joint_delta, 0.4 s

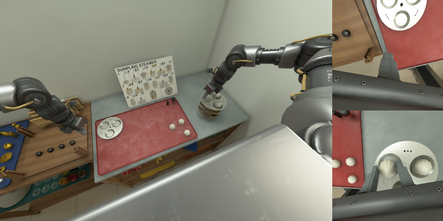R joints 96 64 -117 100 -57 -5 -70, 505 -467 187, 20 6 -98, 26 -97 -1, 39. L joints 95 34 -115 99 -67 1 -55, 520 267 188, 0 0 -100, -50 -87 0, 0. Torso joints 860. Base. Head -22 54. Camera 116 -28 746, 54 -22 -81, -37 -93 0

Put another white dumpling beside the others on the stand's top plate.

R468501496485533488482495 L500500500502500499501501 B500500500 E500500
